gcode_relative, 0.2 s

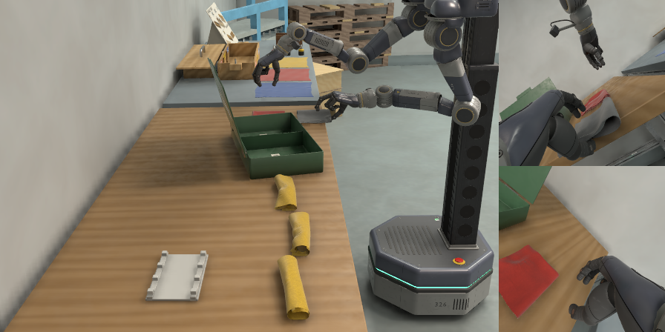R 701 -43 961, 8 2 -100, 96 25 9, 45, tips 15 17 124, 24 76 125, 6 77 125, -10 40 66, -22 39 59. L 474 74 865, 71 0 -71, -71 0 -71, 52, tips 15 -14 124, 24 -84 126, 6 -78 126, -10 -40 66, -22 -39 59. Base. Camera 626 2238 1542, 6 -92 -38, -100 -5 -4

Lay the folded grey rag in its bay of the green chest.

T1 G91 G1 X0.0 Y0.0 Z0.0 A0.0 B0.0 C0.0 S44.6
T2 G91 G1 X-5.0 Y0.0 Z-2.7 A0.0 B0.0 C0.0 S44.4
T2 M100 (thumb) 0.0 -2.3 0.0
T2 M100 (index) 0.0 1.7 0.0
T2 M100 (middle) 0.0 3.6 0.0
